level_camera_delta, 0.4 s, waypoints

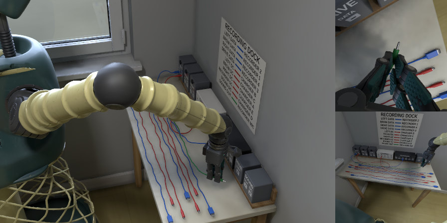R 174 1062 1067, 0 100 0, -47 0 -88, 8. Base. Camera 1904, 0 59 81, 100 0 0

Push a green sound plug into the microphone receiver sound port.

R513500486499464500492 B500500500
